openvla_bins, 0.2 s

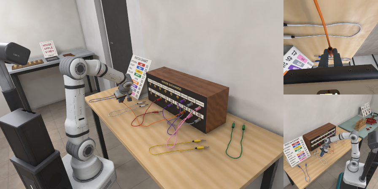R -144 41 1339, -23 55 80, -84 31 -45, 13. Base. Camera 682, -11 -90 -43

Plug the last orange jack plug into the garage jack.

147 126 109 131 153 140 0 128 128 128
